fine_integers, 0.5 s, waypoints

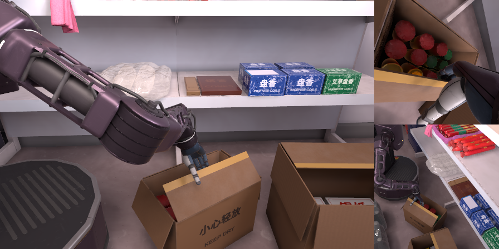R 416 -354 297, -15 -63 -76, 69 48 -54, 81, tips 13 -10 103, 18 89 104, 3 90 105, -10 90 102, -23 91 84. Camera -45 -713 765, 67 59 -45, 66 -75 0
41643,-35379,29680,11470,25991,-10279,8060,1255,-1036,10329,1774,8901,10426,331,8964,10527,-1032,8999,10214,-2252,9067,8385

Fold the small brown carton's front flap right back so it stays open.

37943,-44760,32333,14940,24117,-8561,8060,1252,-1034,10329,1776,8898,10428,330,8961,10529,-1056,8989,10218,-2457,8460,8754
